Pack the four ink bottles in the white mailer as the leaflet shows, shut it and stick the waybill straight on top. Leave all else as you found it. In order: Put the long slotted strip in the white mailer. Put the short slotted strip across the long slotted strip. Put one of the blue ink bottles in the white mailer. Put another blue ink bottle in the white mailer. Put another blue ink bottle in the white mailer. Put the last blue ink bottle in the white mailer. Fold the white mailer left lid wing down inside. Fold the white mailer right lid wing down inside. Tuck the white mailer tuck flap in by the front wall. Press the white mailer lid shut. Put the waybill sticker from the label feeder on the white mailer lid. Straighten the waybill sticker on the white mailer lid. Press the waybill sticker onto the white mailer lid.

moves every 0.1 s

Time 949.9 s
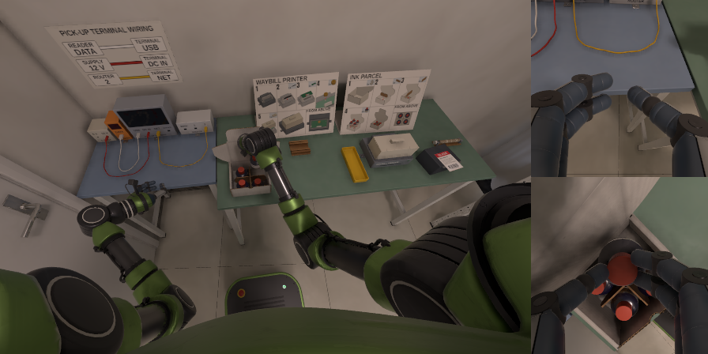C559 R487675380514595528584504445020t500482644i512519646m488519646e535650283 L392677344500556583600500500014t500516645i512485647m488485646e438657241

R501523498499502497500
R501528499
R501529499
R501528499
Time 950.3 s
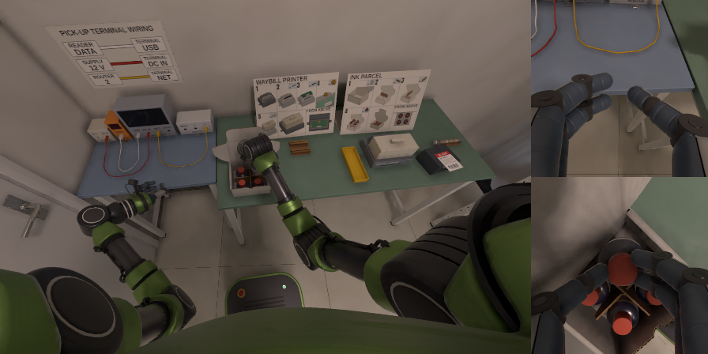C559 R487684380517595527583501444020t500482644i512519646m488519646e535650282 L392677344500556583600500500014t500516645i512485647m488485646e438657241

R501527499
R501523499
R501518499
R501514499
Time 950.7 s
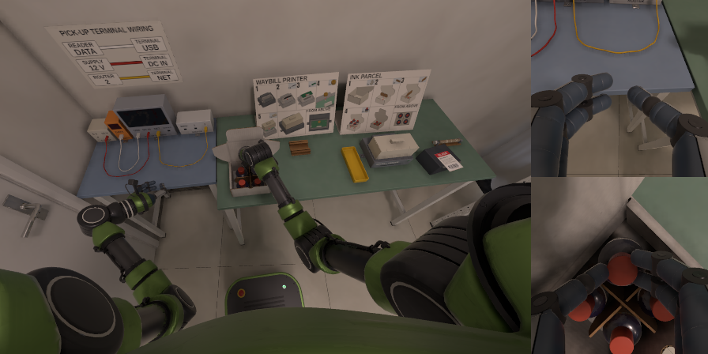C559 R487693380517595527583501444020t500482644i512519646m488519647e536651281 L392677344500556583600500500014t500516645i512485647m488485646e438657241

R501512499500500500500t500513495i500487495m500486495
Rt500504499i500496499m500495499
R501503499t500499500i500501500m500501500
Rt500498500i500502500m500502500
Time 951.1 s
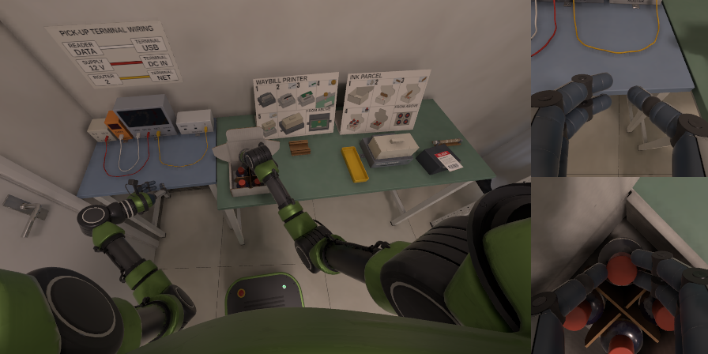C559 R487696380517595527583501444023t500480645i512520646m488520647e536651280 L392677344500556583600500500014t500516645i512485647m488485646e438657241

Rt500498500i500503500m500503500
hold
Ri500502500m500502500
R501499499
hold
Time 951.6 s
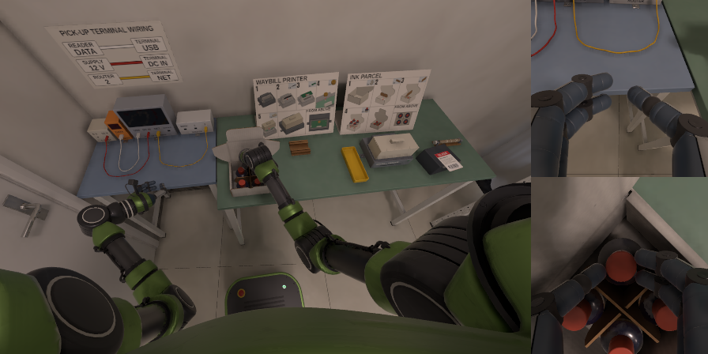C559 R487696380517595527583501444029t500477645i512523646m488523647e536651281 L392677344500556583600500500014t500516645i512485647m488485646e438657241

Rt500498500
hold
Rt500498500
hold
Rt500499501
R501498499 Lt500505500i500495500m500495500
R501490499 Lt500513500i500487500m500486500
R501480499 Lt500515500i500485500m500484500
R501471499
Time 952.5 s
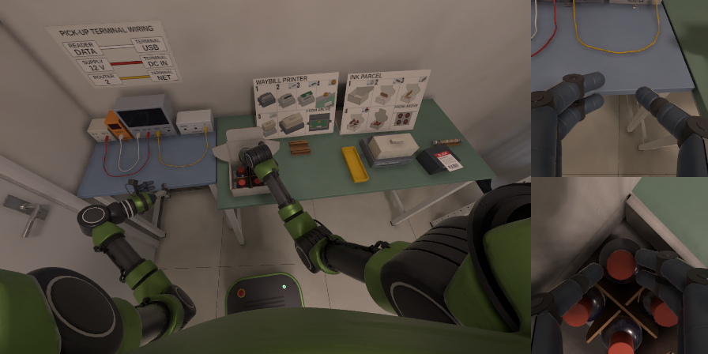C559 R487694380517595527583501444031t500475646i512523646m488523647e536651281 L392677344500556583600500500035t500527645i512475647m488475647e438657241

R501466499501499500500t500496500i500504500m500504500 Lm500494500
R505469499504496500500i500505500m500505500
R510475498508493501500
R515489497512489501500
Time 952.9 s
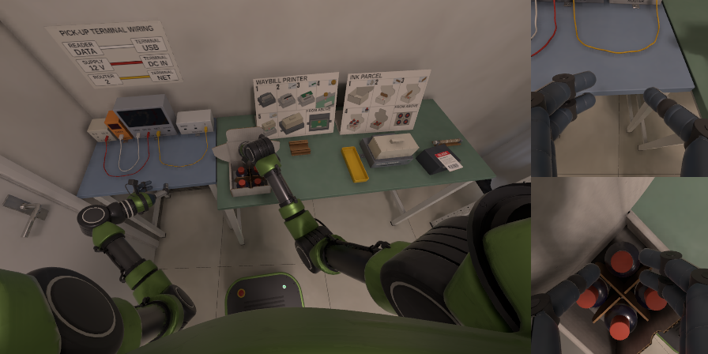C559 R488683380515594532585504447039t500472646i512527647m488527647e537651280 L392677344500556583600500500046t500532645i512469647m488469647e439657241

R517500496515487502500
R518507497516486502500
R519509497516485501500
R519509497516485501500
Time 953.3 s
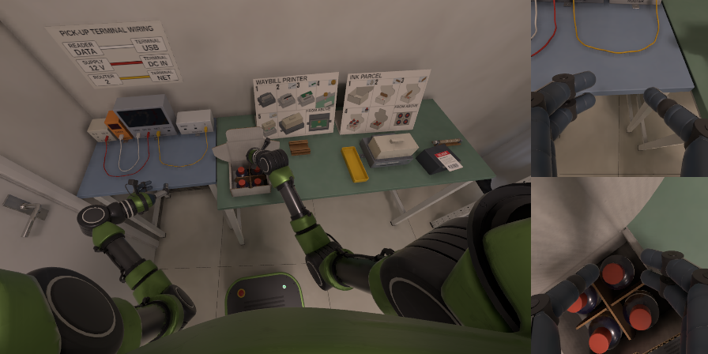C559 R494684380506586550592514464040t500471646i512528647m488528647e544655269 L392677344500556583600500500046t500532645i512469647m488469647e438657241

R519510497516485500500
R519510498516485500500
R520511498515485499500
R521511498514484499500
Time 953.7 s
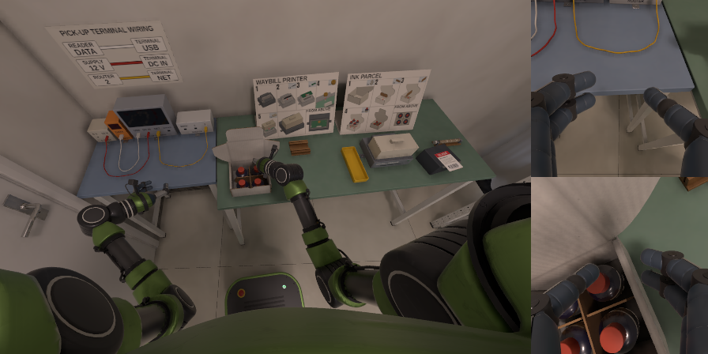C559 R500688379495575565597519485040t500471646i512528647m488528647e550657259 L392677344500556583600500500046t500532645i512469647m488469647e438657241

R522511498514484498500
R522511498514483497500
R522511498513483497500
R523511498512482496500
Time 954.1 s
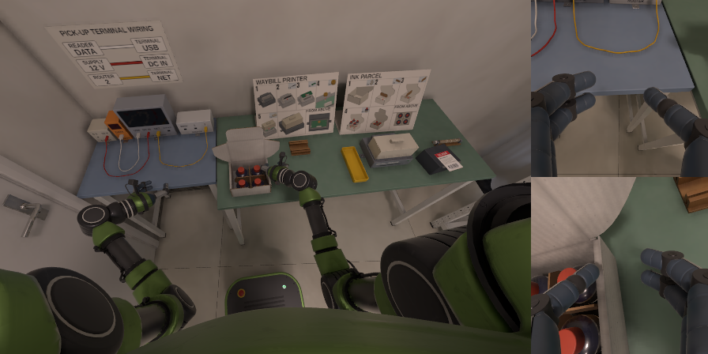C559 R507691379483564575598517508040t500471646i512528647m488528647e552657254 L392677344500556583600500500046t500532645i512469647m488469647e438657241

R523512498511481496500
R524514498509481495500t500501499
R525515499507480494500
R525512500506480494500
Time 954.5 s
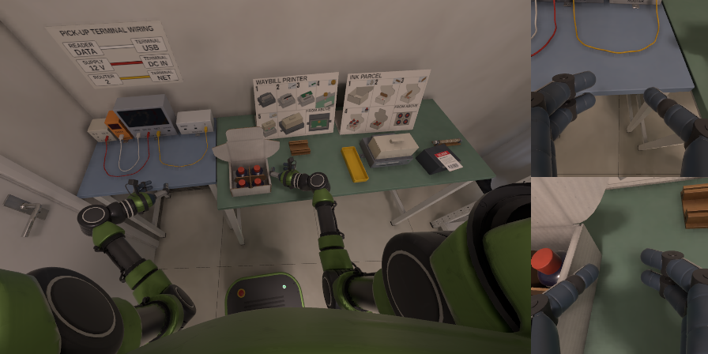C559 R515696379468556576594509532040t500471645i512528647m488528647e552657256 L392677345500556583600500500046t500532645i512469647m488469647e438657241

R525512499505480495500
R523510499503482496500
R520509499502484496500
R516507499501487496500
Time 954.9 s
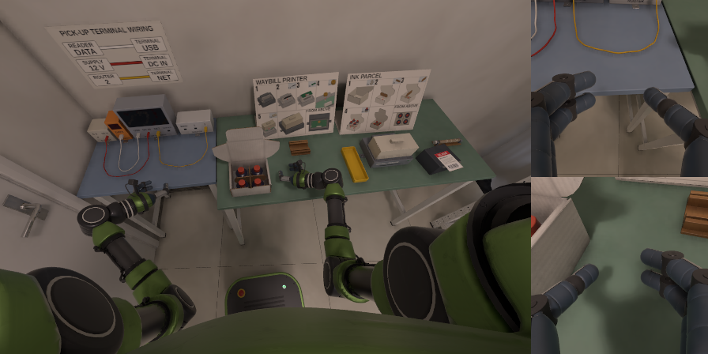C559 R523700379454554570585502553040t500471645i512528647m488528647e554656264 L392677344500556583600500500046t500532645i512469647m488469647e438657241

R511505499501490497500
R507502499
hold
hold
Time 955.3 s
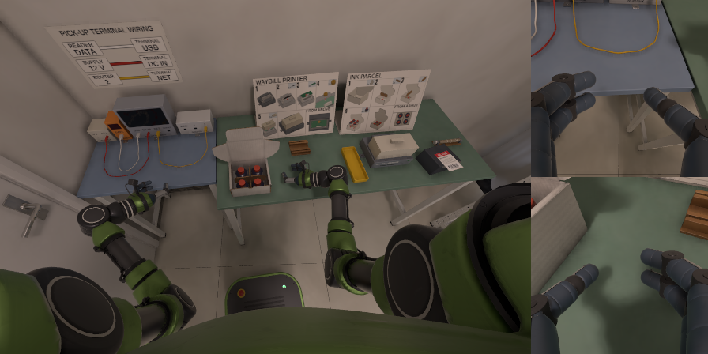C559 R526701378449555567579500561040t500471645i512528647m488528647e555656268 L392677344500556583600500500046t500532645i512469647m488469647e438657241

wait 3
R500500499
R499500500
hold
hold
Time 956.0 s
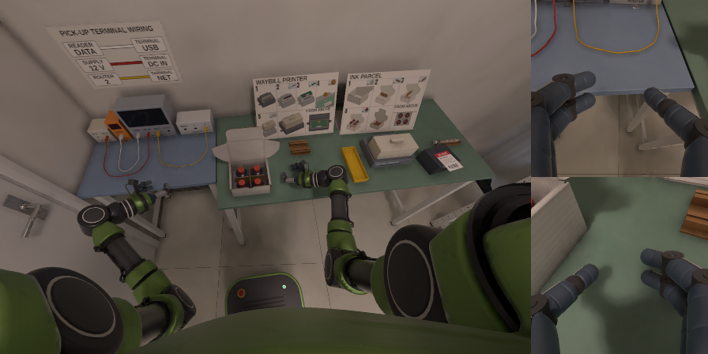C559 R526701379450555567580500561040t500471645i512528647m488528647e555656268 L392677344500556583600500500046t500532645i512469647m488469647e438657241

hold
hold
R500496499e500496501 L500495499e500496500
R500489499e500489501 L500489499e500489500
R500480499e500481501 L500480499e500481501
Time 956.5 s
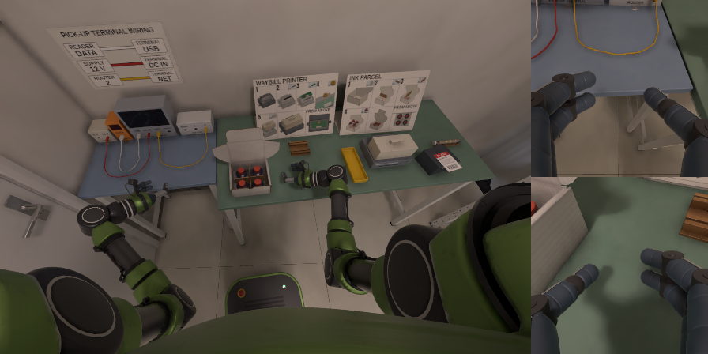C559 R526701379449555567580500561040t500471645i512528647m488528647e555656268 L392677344500556583600500500046t500532645i512469647m488469647e438657241

R501473499e500476501 L501473499e499476501
R501468498e500474500 L501468499e499474501
R501468499e500474501 L501468499e499474501
R500471499e500474501 L500471499e499474501
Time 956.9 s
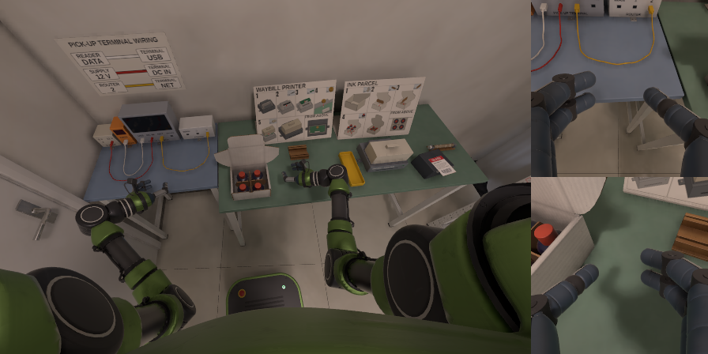C559 R526700379450555567580500561040t500471645i512528647m488528647e555657268 L392675344500556583600500500046t500532645i512469647m488469647e438658241

R500473499e500474502 L500473499e499474501
R500475499e500474502 L500475499e500474500
R500475499e500474502 L500475499e500474500
R500475499e500474502 L501474499e500474500
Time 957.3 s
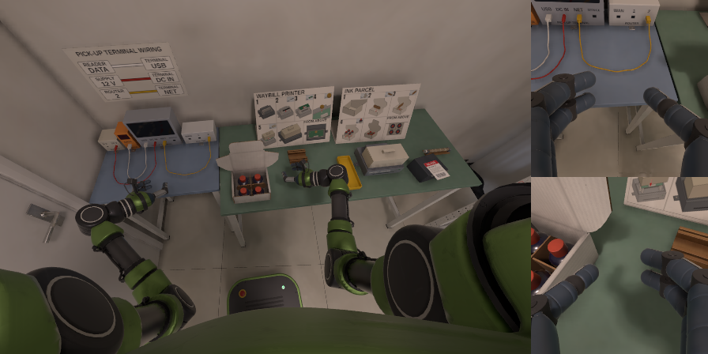C559 R526700379449555567580500561040t500471645i512528647m488528647e555657268 L392675344500556583600500500046t500532645i512469647m488469647e438658241

R500473499e500474502 L501473499e500474500
R501475499e500474502 L501476499e500474500
R501481499e501476503 L500482499e500476500
L500490499
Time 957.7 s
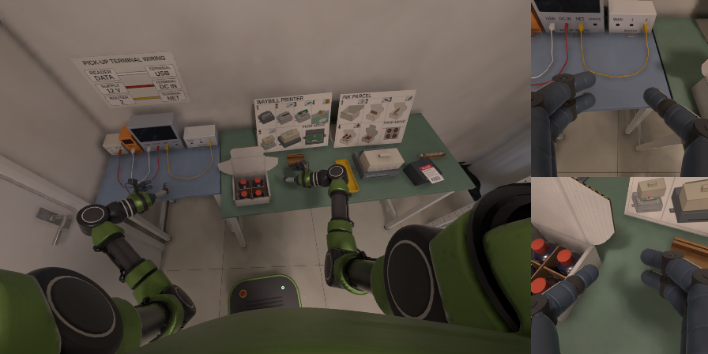C559 R526701379449555567580500561040t500471645i512528647m488528647e555656268 L392677344500556583600500500046t500532645i512469647m488469647e438658241

hold
hold
hold
hold
R499499508501496501500 L509498502500502504500
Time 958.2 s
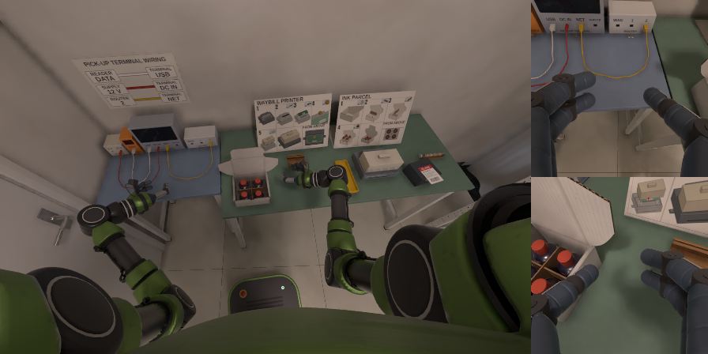C559 R526701379449555566579500561040t500471645i512528647m488528647e555656268 L392677344500556583600500500046t500532645i512469647m488469647e438657241

R498499519503491502500 L519497507500505508500
R498499530504487502500 L530496512499508512500
R498500534504486503500 L537494517499509515500
R498499530503488502500 L543494519499511518500
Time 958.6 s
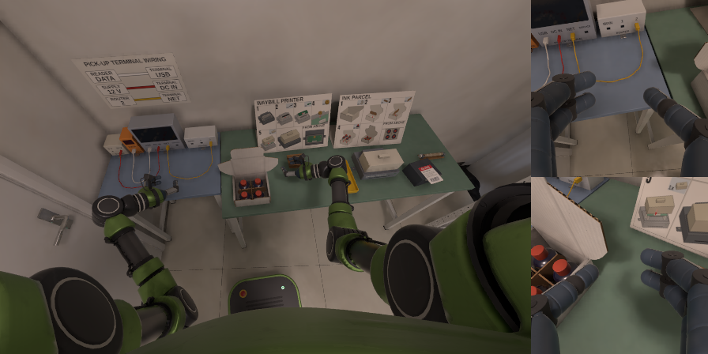C559 R524702389438550561570499572040t500471645i512528647m488528647e557652283 L402676349499557582598515491046t500532645i512469647m488469647e440657240

R498498522503490502500 L546493519499512519500
R499498511 L546493519499512519500
R499498503 L546493518499512519500
L546493519499512519500
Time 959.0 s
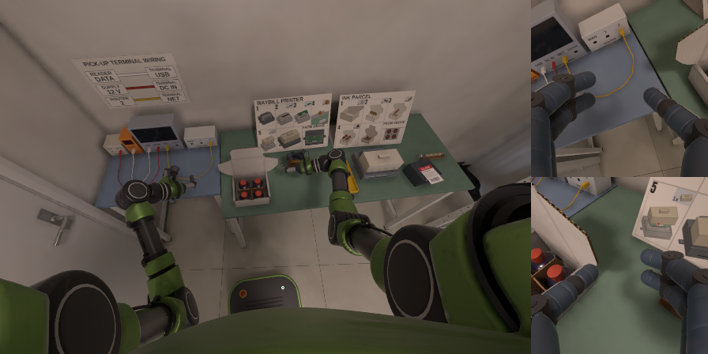C559 R524701393433548557565499576040t500471645i512528647m488528647e559647293 L418674357497558581589538476046t500532645i512469647m488469647e441657240

L546493519499512519500
L546494520499512519500
L546494520499512519500
L546494520499512519500
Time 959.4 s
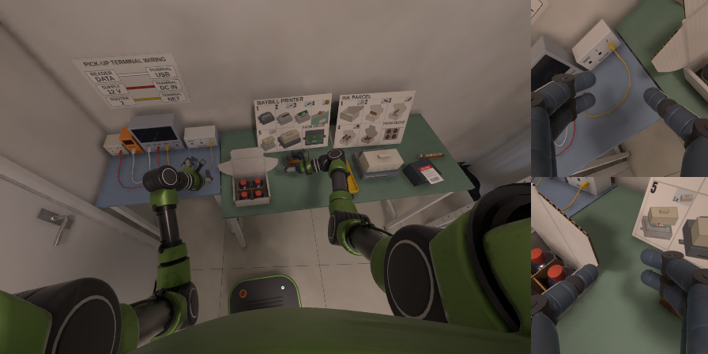C559 R524701393434548557565498576040t500471645i512528647m488528647e559647293 L435672364495559581573557464046t500532645i512469647m488469647e441656244

L546493520499512519500
L546493519499512519500
L546493519499512519500
L546494519498512519500
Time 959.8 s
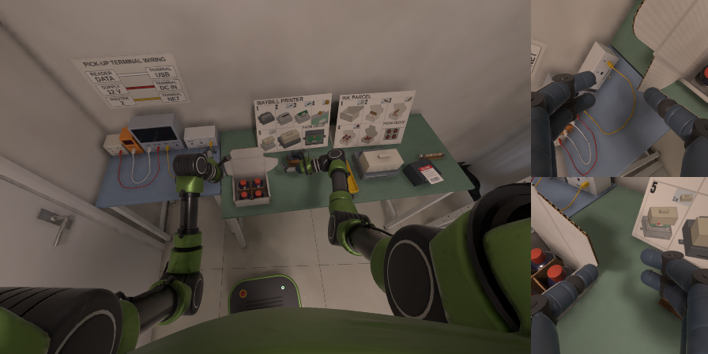C559 R524701393434548557565498576040t500471645i512528647m488528647e559647293 L451670372492558581552572453046t500532645i512469647m488469647e443655253

R500499499 L546494520498512519500
L546494520499512519500
L545494519499512519500
L542494517499511518500
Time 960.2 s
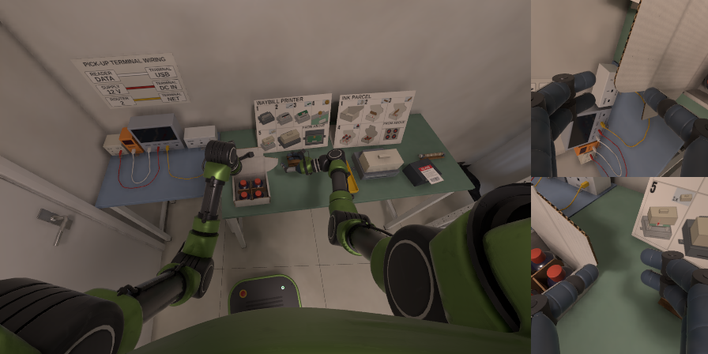C559 R524701393434548557565498576040t500471645i512528647m488528647e559647293 L467668379490558581526580446046t500532645i512469647m488469647e448653263

L537494515499510516500
L529495512499508512500
L521496509499505509500
L511497504500503505500
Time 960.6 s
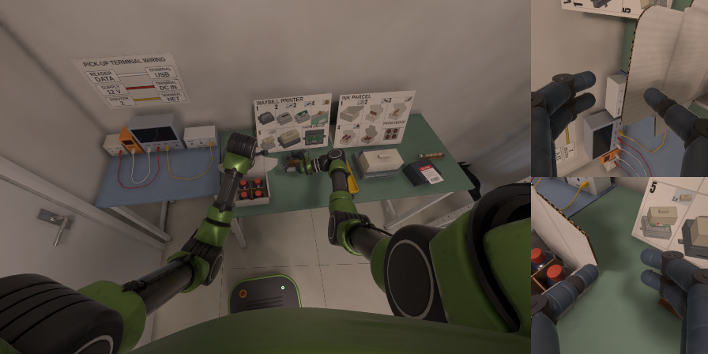C559 R523701393434548557565499576040t500471645i512528647m488528647e558647293 L477667384489557581509582443046t500532645i512469647m488469647e454649271

L505498501
L500499499
hold
hold
hold
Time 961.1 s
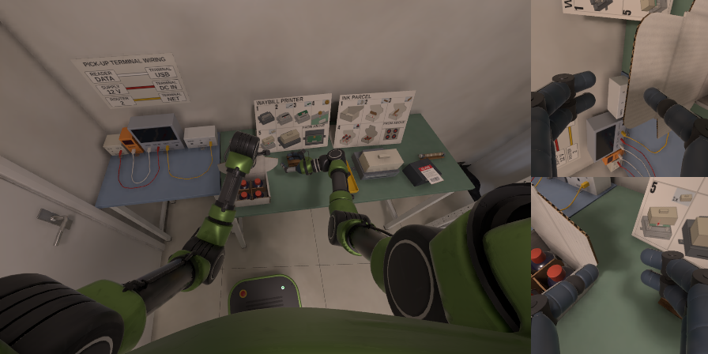C559 R524701393434548557565499576040t500471645i512528647m488528647e559647293 L478667384489557581508582443046t500532645i512469647m488469647e455649272

hold
L498500498
hold
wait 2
L498505501
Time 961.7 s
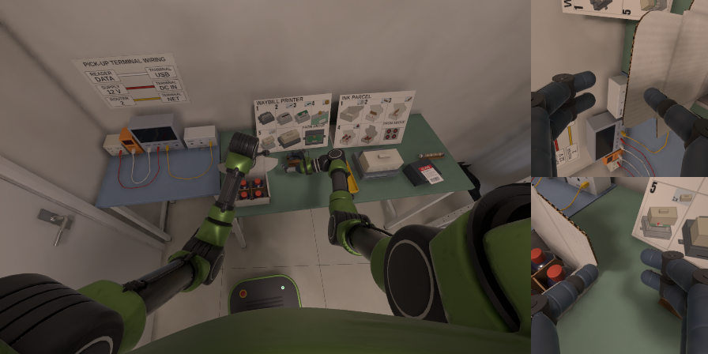C559 R524701393434548557565499576040t500471645i512528647m488528647e559647293 L478667384489557581508582444046t500532645i512469647m488469647e455649271

L498512503
L498518505
L499519505
L499517504
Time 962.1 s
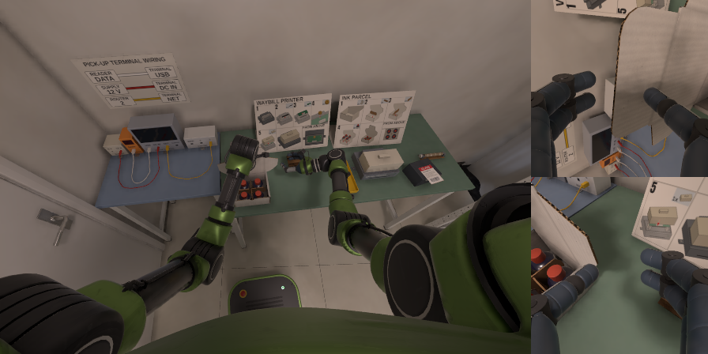C559 R524701393434548557565499576040t500471645i512528647m488528647e559647293 L477673386489557581508582443046t500532645i512469647m488469647e455649271

L499513502t500496500i500504500m500504500
R499499498 L499507496501500500500i500505500m500505500
L500503490t500496500i500505500m500505500
L500500490t500496500i500505500m500505500
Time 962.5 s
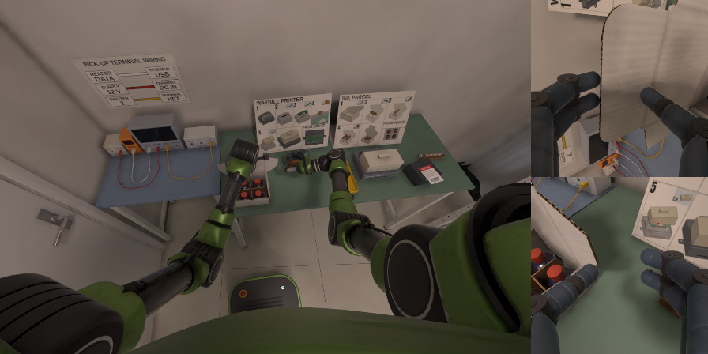C559 R523701393434548557565499576040t500471645i512528647m488528647e559647293 L477676385489556582508583444037t500528645i512474647m488474646e454650270

L500500493502500500500t500496500i500505500m500505500
L500501494505500501500t500496500i500505500m500505500
R499499499 L500503492509500501500t500496500i500505500m500505500
L501504487513500502500t500496500i500505500m500505500
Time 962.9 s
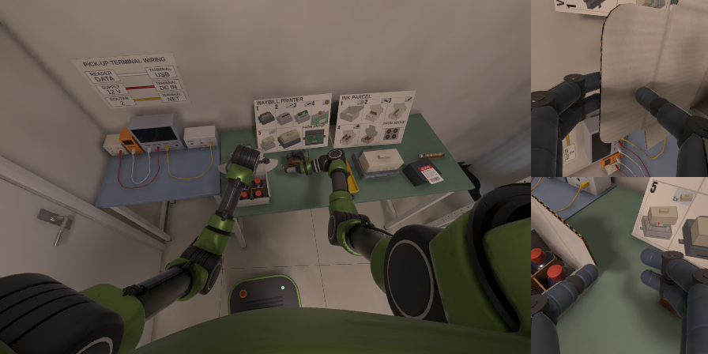C559 R523701393434548557565499576040t500471645i512528647m488528647e559647293 L478677383488551585507586450027t500523645i512479647m488479647e454651266

L501506483517500502500t500496500i500505500m500505500
L501506482520500503500t500496500i500505500m500505500
L501508482521500503500t500496500i500506500m500505500
L501509483522500503500t500496501i500506500m500505500
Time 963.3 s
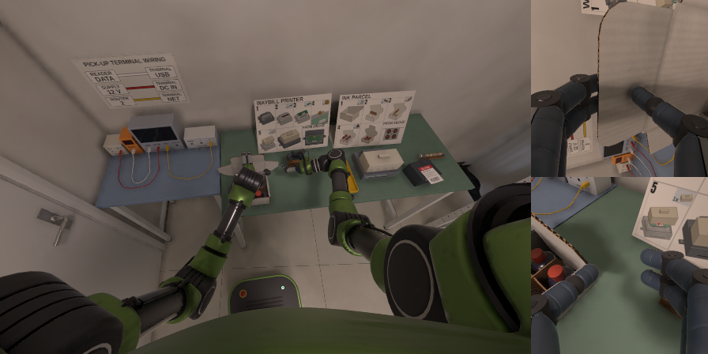C559 R523701393434548557565499576040t500471645i512528647m488528647e559647293 L478679378486529595504596471018t500519645i512484647m488483647e450655253

L501512483522501503500t500499500i500502499m500501499
L501515484522501503500t500492497i500508497m500507497
L501518485522500503500t500485493i500515494m500515494
L501522487521500502500t500481490i500520491m500519492
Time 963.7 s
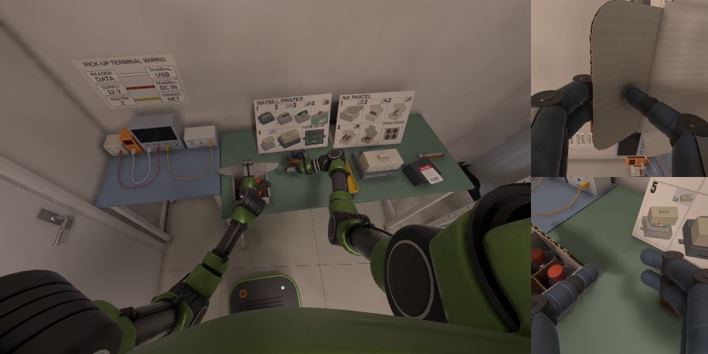C559 R523701393434548557565498576040t500471645i512528647m488528647e559647294 L479683373486502599500600498006t500511642i512488646m488488645e446657243

L501525489520500502500t500485492
L500529492518501502500t500487495i500515494m500515494
L500531497515501502500t500491497
L499530501511501501500t500493498i500515494m500514494
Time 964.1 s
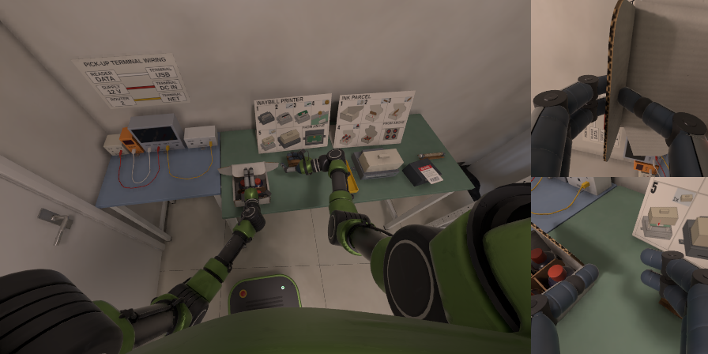C559 R523701393434548557565498576040t500471645i512528647m488528647e559647294 L479692371487481597497598519000t500506641i512492644m488492644e446657243

L499524505508500501500t500491496i500515493m500514494
L499516504
Lt500488495i500514494m500513495
L499503500500500500500t500488494
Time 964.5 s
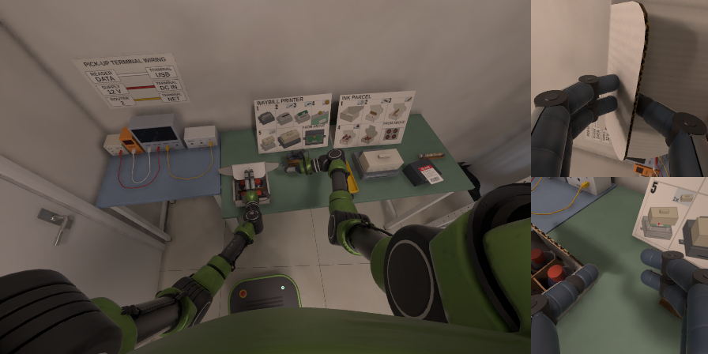C559 R523701393434548557565498576040t500471645i512528647m488528647e559647294 L479697372487475596497597524000t500508643i512492644m488492644e448656246

Lt500487493
hold
hold
L500494494496499500500t500490495i500511496m500510496
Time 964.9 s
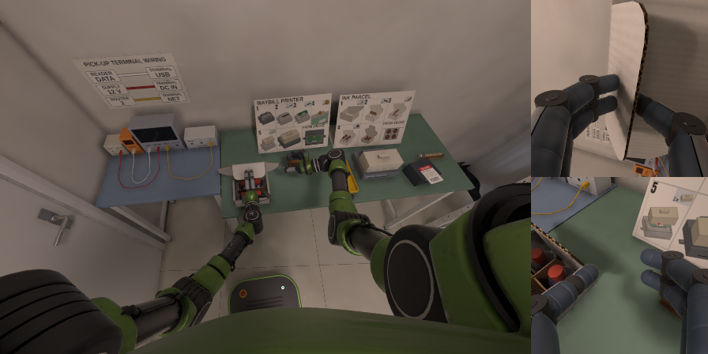C559 R523701393434548557565498576040t500471645i512528647m488528647e559647294 L479696372487475596497597525000t500508643i512492645m488492644e448656246

L501485488492499499500t500497499i500504499m500503499
L502476479488499499500t500501500i500499500m500499500
L502471472486500498500t500502500i500498500m500498500
L498474468485501494500t500504500i500497500m500497500
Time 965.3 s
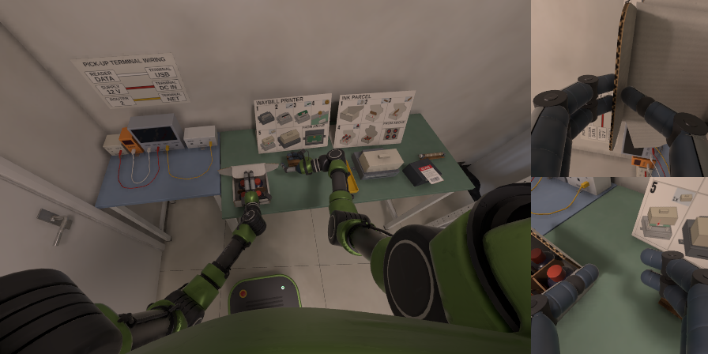C559 R523701393434548557565499576040t500471645i512528647m488528647e559647293 L480689364486490599499599510003t500510643i512490645m488490645e444657238

L493480469485502490500t500504500i500496500m500496500
L486491475487503486500t500514502i500486501m500486501
L482499483488503483500t500515502i500484501m500484501
L478505491489503482500t500513502i500487501m500487501
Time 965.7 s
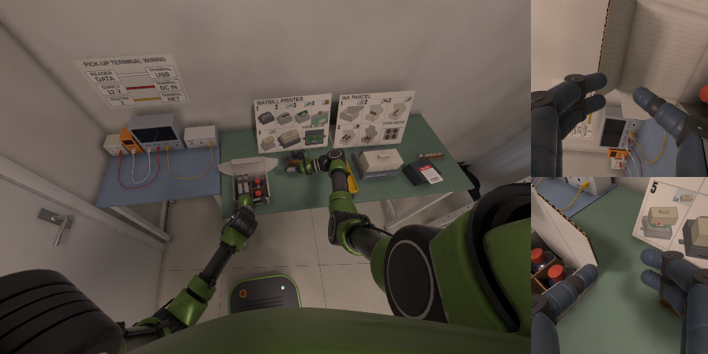C559 R523701393434548557565499576040t500471645i512528647m488528647e559647294 L475687357490509599516598493029t500524645i512477646m488477646e438656228

L477506496490502481500t500507501m500493501
L477507500490502481500
L477506502490502481500t500502500i500498500
L476506505490503481500m500499500
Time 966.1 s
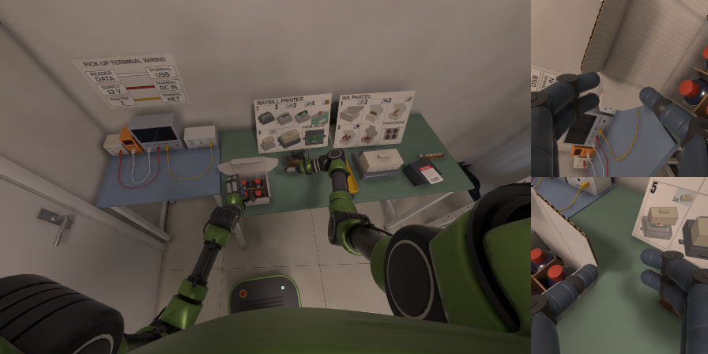C559 R523701393434548557565498576040t500471645i512528647m488528647e559647293 L467689357496523597538590480039t500529645i512473646m488473646e438656223

L476507506490503481500
L475506508490503481500
L476507509490503481500
L475506510490503481500
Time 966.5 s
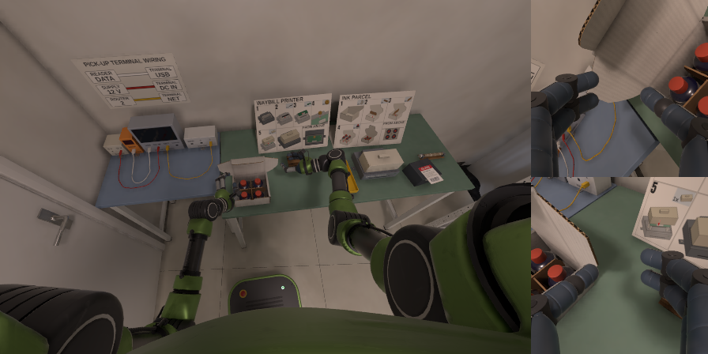C559 R523701393434548557565498576040t500471645i512528647m488528647e559647293 L459692360507534594557576468040t500529645i512472646m488472646e442656226

L476507510489503481500
L475507510489503481500
L475507510489502481500
L475507511490502481500
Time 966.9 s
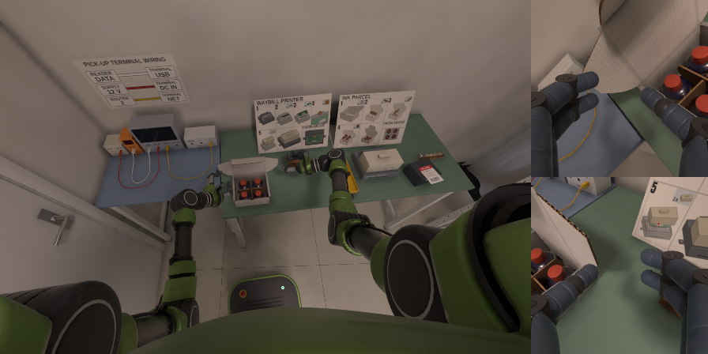C559 R523701393434548557565498576040t500471645i512528647m488528647e559647293 L451695363519543588571556458040t500529645i512472646m488472646e443657235

L475507512490503481500
L474507514489503481500
L474507517489503481500
L474507520489503482500
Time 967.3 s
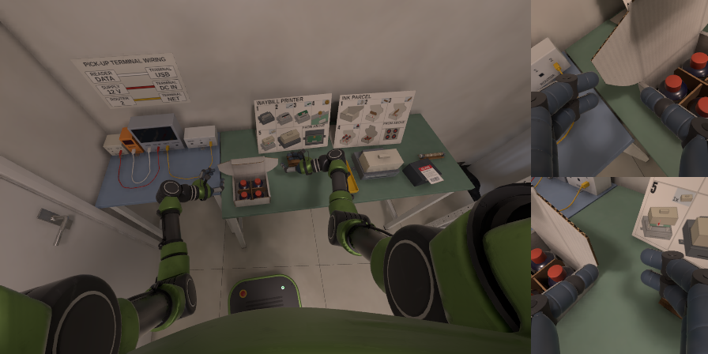C559 R523701393434548557565498576040t500471645i512528647m488528647e559647293 L442698369533548581580531449040t500529645i512472646m488472646e439656249

L474507523490503482500
L475506525490502483500
L477505525491502485500
L482504520493501489500
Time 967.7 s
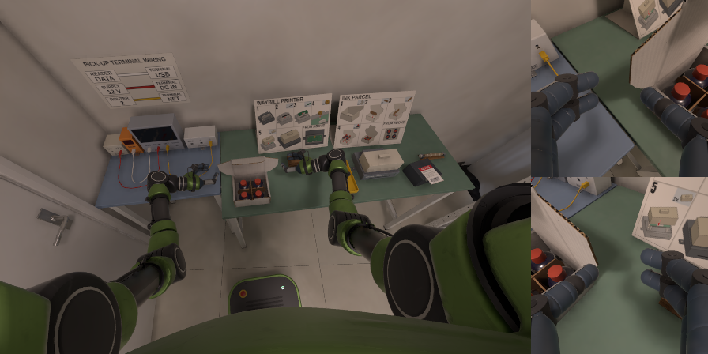C559 R524701393434548557565498576040t500471645i512528647m488528647e559647293 L434701377545549575583508444040t500529645i512472646m488472646e429651267

L487502515495501492500
L493501507
L497499503499500498500
hold
